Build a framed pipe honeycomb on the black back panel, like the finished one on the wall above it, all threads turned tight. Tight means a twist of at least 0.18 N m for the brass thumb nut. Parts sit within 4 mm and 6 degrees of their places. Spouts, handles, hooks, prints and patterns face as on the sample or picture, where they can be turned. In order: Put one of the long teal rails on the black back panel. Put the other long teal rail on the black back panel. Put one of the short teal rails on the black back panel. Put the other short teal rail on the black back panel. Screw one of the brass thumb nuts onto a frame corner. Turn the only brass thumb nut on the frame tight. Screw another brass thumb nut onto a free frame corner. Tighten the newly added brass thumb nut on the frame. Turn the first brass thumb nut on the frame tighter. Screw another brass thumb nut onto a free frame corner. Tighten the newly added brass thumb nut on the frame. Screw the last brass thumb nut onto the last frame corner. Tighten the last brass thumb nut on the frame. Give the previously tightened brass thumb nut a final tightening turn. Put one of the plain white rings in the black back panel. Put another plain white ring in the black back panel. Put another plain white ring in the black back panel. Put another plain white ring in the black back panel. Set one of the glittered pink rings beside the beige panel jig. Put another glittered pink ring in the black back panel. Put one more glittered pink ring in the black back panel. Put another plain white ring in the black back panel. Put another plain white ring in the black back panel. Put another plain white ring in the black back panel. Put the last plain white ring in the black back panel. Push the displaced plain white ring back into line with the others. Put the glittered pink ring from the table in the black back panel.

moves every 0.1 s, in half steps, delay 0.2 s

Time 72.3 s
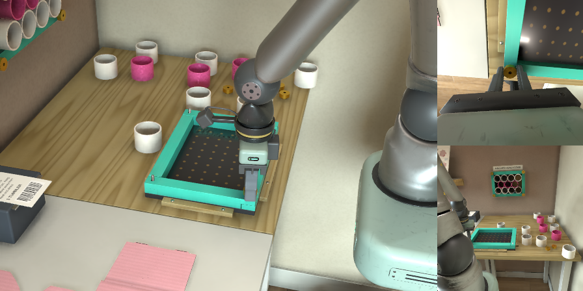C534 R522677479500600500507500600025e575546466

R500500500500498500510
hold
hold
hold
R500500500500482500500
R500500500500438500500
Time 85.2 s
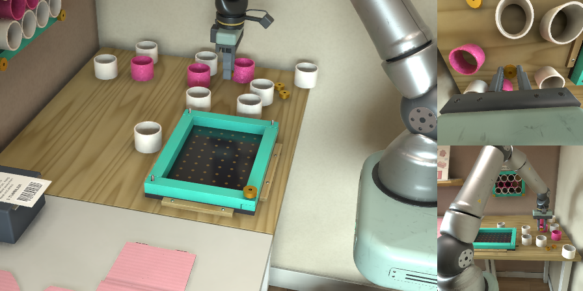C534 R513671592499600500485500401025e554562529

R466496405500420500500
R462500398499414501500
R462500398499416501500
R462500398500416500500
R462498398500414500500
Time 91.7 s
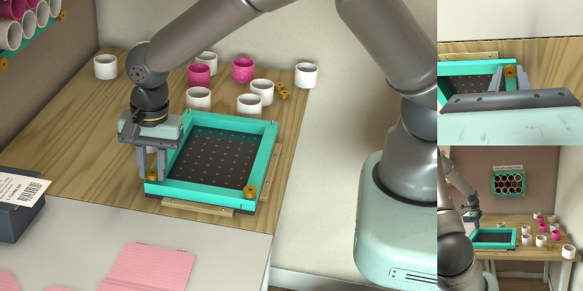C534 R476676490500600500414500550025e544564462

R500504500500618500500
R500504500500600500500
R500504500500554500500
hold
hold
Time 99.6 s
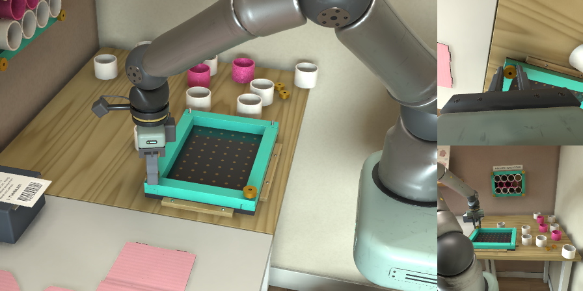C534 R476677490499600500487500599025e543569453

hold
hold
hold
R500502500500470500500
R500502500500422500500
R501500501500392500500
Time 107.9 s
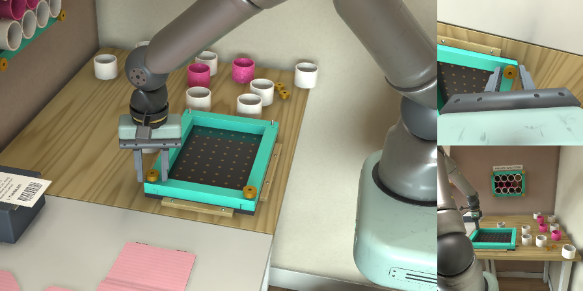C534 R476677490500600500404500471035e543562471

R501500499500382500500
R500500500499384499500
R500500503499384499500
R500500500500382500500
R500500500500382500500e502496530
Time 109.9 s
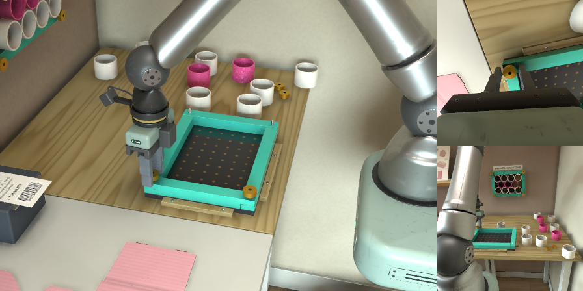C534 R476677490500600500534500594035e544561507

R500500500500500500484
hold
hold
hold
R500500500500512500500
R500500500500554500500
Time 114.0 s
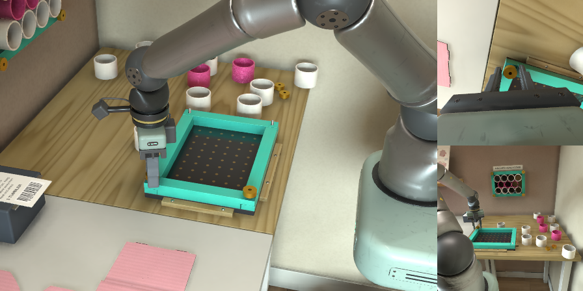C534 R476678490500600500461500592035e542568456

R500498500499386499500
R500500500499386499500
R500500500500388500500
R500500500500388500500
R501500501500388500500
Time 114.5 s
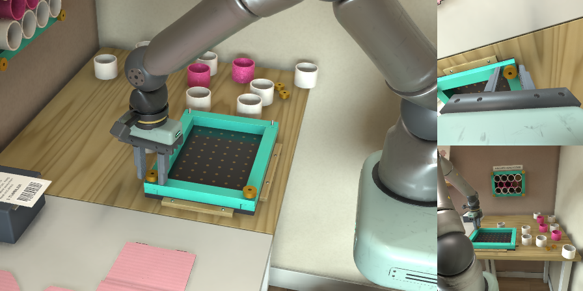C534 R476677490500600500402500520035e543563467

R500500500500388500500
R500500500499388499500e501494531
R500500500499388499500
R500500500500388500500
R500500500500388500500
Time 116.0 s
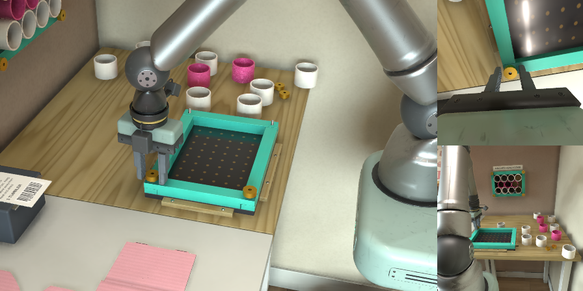C534 R476677490500600500600500496035e544559496

R500498500499418501500
R500500500500462500500
hold
hold
R501500501500502500484
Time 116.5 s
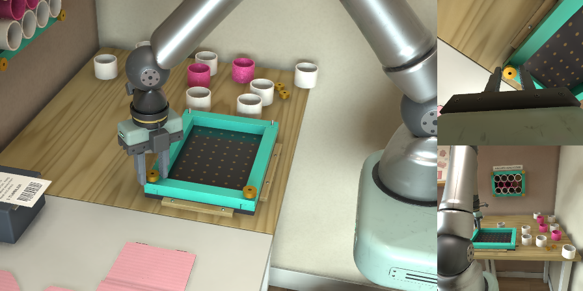C534 R476677490500600500585500553035e543560501

hold
R500500500
hold
hold
R500500500500530500500
R500500500500576500500
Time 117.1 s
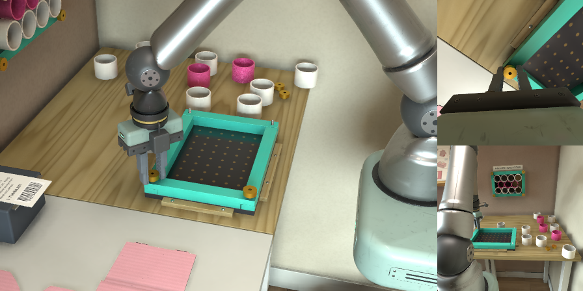C534 R476677490500600500585500553025e544560501

R500500500500604500500
R500500500500610500500
R500500500500612500500
R500500500500612500500
R500500500500612500500
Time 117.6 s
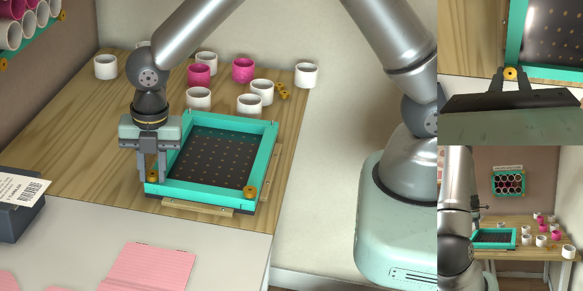C534 R476677490500600500594500466025e544559494

R500500500501612499500
R500500500501612499500e500502459
R500500500501614499500
R500500500501614499500
R500500500501612499500
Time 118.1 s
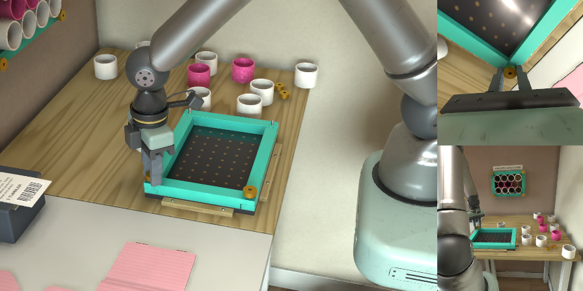C534 R476677490500600500526500403025e544559484

R500500500501612499500
R500500500501612499500
R500500500501612499500
R500500500501614499500
R500500500500490500500
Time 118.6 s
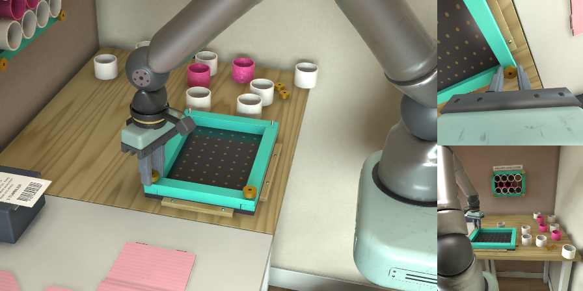C534 R476677490500600500422500438025e543561475

hold
hold
hold
hold
R500500500500520500500
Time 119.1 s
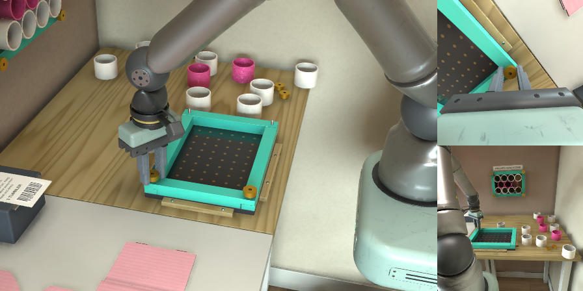C534 R476677490500600500424500436025e543561475

R500500500500544500500
R500500500500558500500
R499500499500562500500
R499500499500564500500
R499500499500564500500
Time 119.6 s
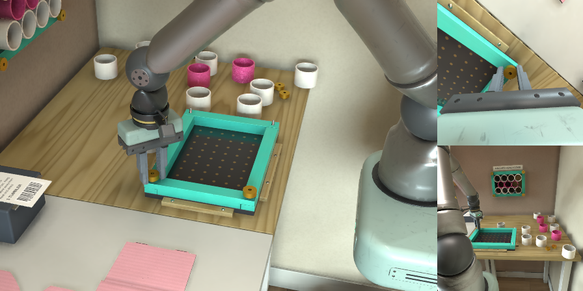C534 R476678490500600500406500465025e543562472

R499500499500564500500
R499500499500562500500
R499500499500542500504
R500500500
hold
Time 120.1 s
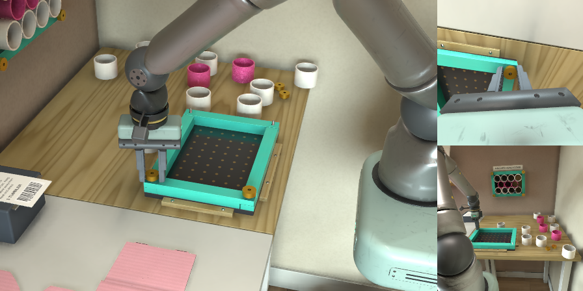C534 R476678490500600500400500508026e543563468

hold
R501500501500506500500
hold
hold
R501500501501504501512
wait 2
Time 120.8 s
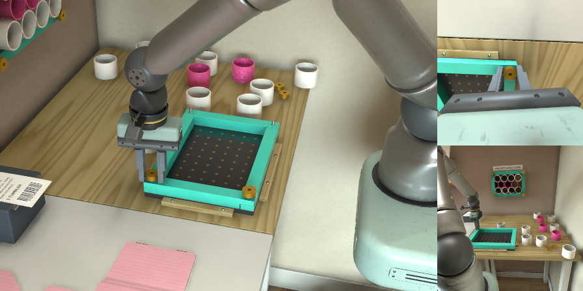C534 R475678490500600500401500512026e543563468

R499500499500502500500
R499492499
R500480500
R504468498500496500500
R510458498500490500500
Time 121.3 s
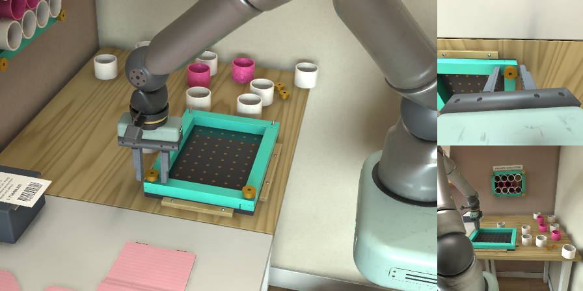C534 R476675490500600500401500514038e544562468

R525462494500474500500
R545478490500454500500
R560494486500438500500e547468514
R572500483500428500500
R576500481500424500500
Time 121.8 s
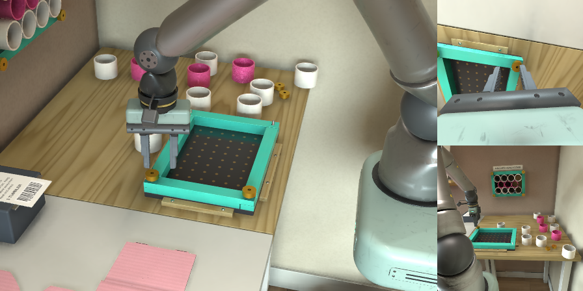C534 R483668489499600500401499488038e555554471

R577498482500422497500
R576500481500422497500
R575500483500422500500
R575500483500424500500
R570500481499428499500
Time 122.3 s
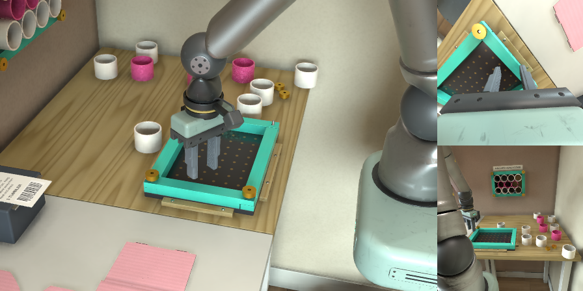C534 R504668483500600500435500424038e570546478

R559504484500438497500
R549508489501450499500
R535520492500464500500
R520534497500482500500
R506536500500494500500
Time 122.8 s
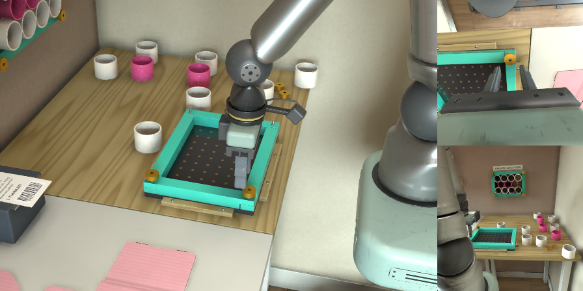C534 R521670479500600500490500400038e579543482

R501528499
R500516500
hold
hold
R500500500
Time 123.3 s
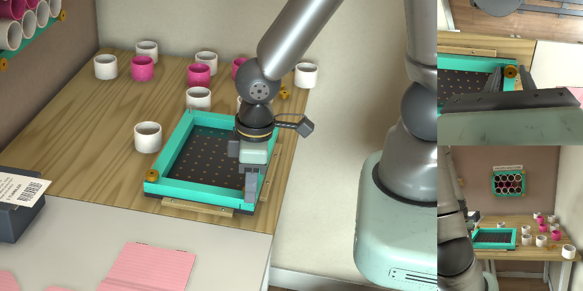C534 R522677479500600500493500400038e574544480

hold
R500500500500500500481
R499500499
hold
hold
R497500500501524499500
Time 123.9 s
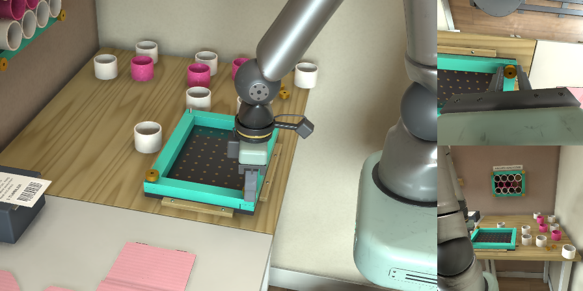C534 R522677479500600500493500400025e574544480

R497500500501568499504
R497500500500600500500
R497500500500610500500
R497500500500610500500e501502476
R499500501500612500500
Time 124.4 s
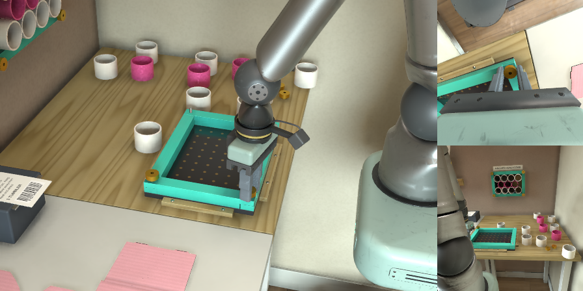C534 R521677479500600500435500424025e574544478

R499500501500612500500
R499500501500610500500
R499500501500610500500
R500500500500612500500
R500500500500608500500
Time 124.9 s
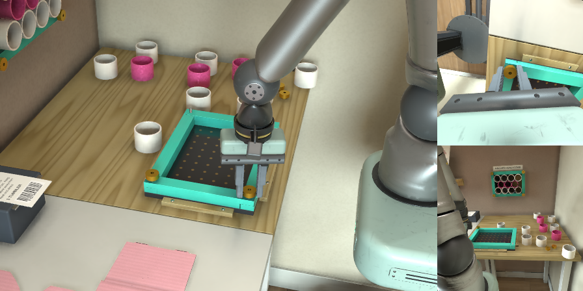C534 R521677479500600500401500516025e574545472

R500500500500598500500
R500500500500586500500
R500500500500572500500e502506472
R501500501500552500500
R503500500500528500504
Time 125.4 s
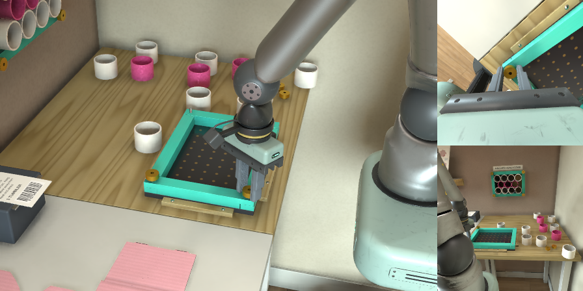C534 R521677479499600500443500582026e575546466

hold
R503500500501508499500
hold
hold
hold
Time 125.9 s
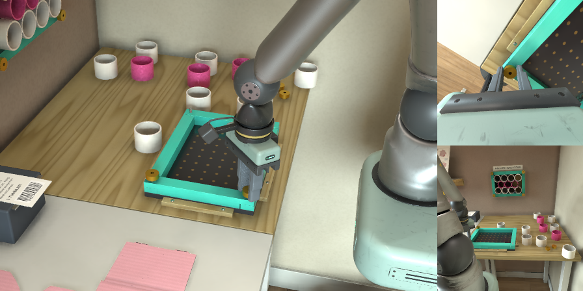C534 R521677479499600500452500588026e575547465

R503500500500504500512
hold
R500500500
hold
R500492500
R501478501
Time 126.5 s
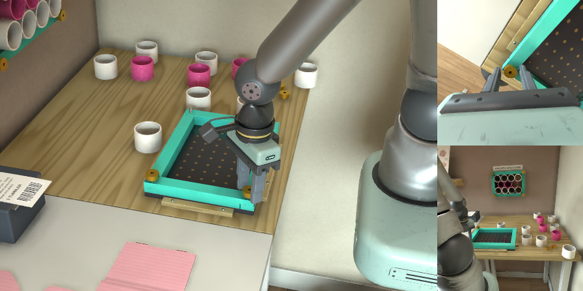C534 R521677479499600500453500588038e575547465

R503468514500492500500
R508466535500478500500
R516474562500464500500
R522488587500450500500
R524498600501442499500
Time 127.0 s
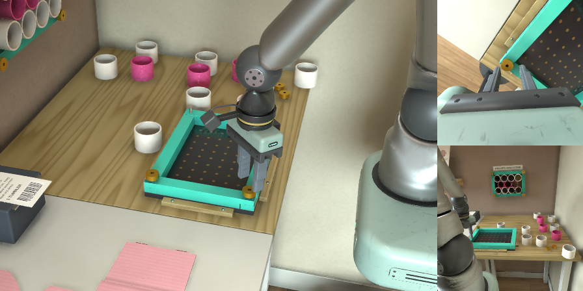C534 R523670486499600500440500580038e582543474

R525500604501440499500
R525500604500440500500
R525500604500440500500
R525500604501438499500
R525500604501438499500
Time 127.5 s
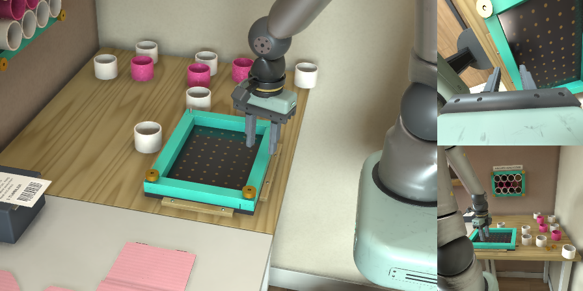C534 R530669515499600499407500536038e582542486

R525500604500438500500
R527500605500438500500
R527502605500440500500
R525502604500440500500
R525500604501438499500
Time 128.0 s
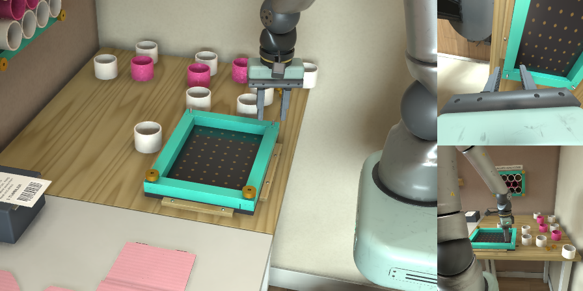C534 R537669541500600499401500485038e573544494

R525500604503438500500
R527500605501438501500
R528500604500438500500e473522560
R525504601500442500500
R522514593500446500500
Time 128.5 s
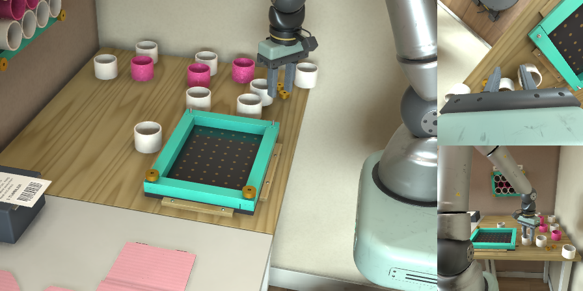C534 R545669572500600499429500429038e565549510

R520528574500456500500
R511544546501472501500
R506544522503486500500
R503532508
R500518500
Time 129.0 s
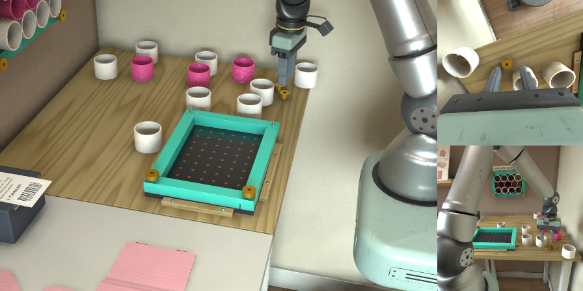C534 R549677589500600499457499410038e561556525

hold
hold
hold
R499506501
R497514503499500501500
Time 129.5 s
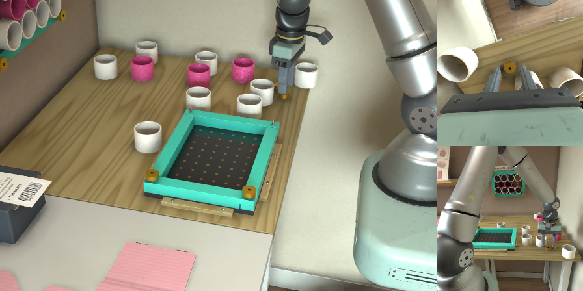C534 R549680589501600500457500410038e560557526

R499520501
R501522501
R500518500
R500512500
R500506500
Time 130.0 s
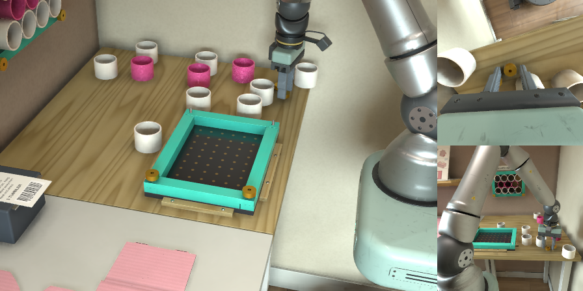C534 R549685590500600500457500410038e558559529

hold
hold
R500500500500500500463
hold
hold
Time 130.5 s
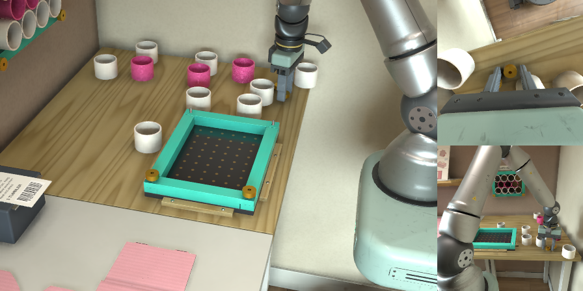C534 R549685590500600500457500409026e558560530

hold
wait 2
R500486500
R500468500
R501446499500498500500
R500432497500496500500
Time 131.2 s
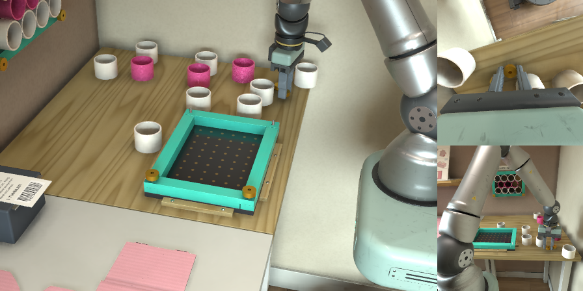C534 R549682590500600500457500410025e559558528

R497440489500484500500
R492460479500466500500
R491480466500446500500
R490492455500428500500
R489500448500420500500e521484475
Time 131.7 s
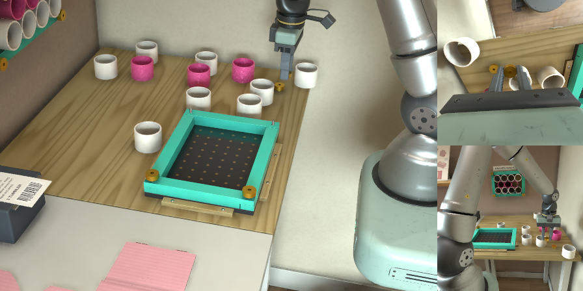C534 R547669584500600500489500401025e567551520

R486500448500418500500
R486500448500418500500
R487500449500418500500
R487500449500418500500
R487500447499418499500
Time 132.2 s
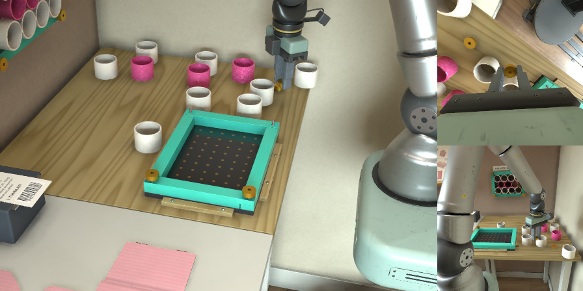C534 R544669569500600500562500422025e574547514

R487500447497418500500
R486500448499418501500
R487500449500418500500
R486500448500418500500
R486500451499420501500
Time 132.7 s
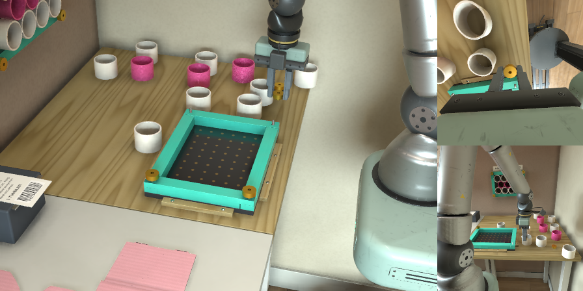C534 R540669555501600500599499489025e579544509

R490500452499424501500
R492504459500436500500
R492508468500450500500
R494514480500468500500
R497516492500484500500
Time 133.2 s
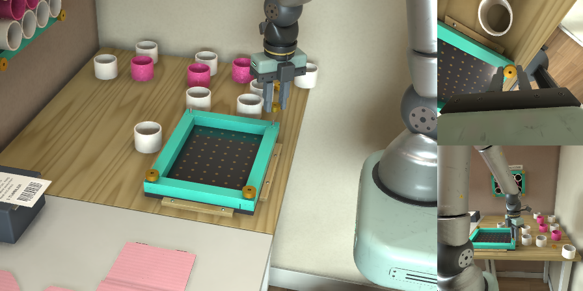C534 R537670545500600500590500545025e582543506

R498510496
hold
hold
R500500500500500500500
hold
